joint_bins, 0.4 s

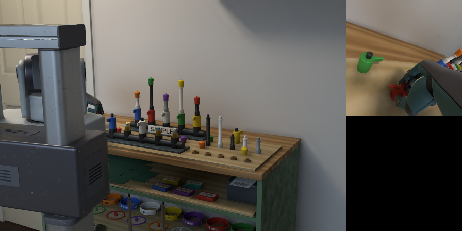R joints -30 81 277 -38 -79 92, 772 294 888, 1 0 -100, 57 -82 0, 22, tips 15 29 122, 24 66 123, 6 66 123, -8 29 70, -16 30 61. Torso joints 711. Base. Camera -1056 -755 1384, 92 33 -23, 33 -94 -1

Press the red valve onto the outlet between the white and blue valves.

128 130 125 128 127 125 20 128 128 128 128 128 128 128 128 128 128 127 125 129 129 128 128 128 128 128
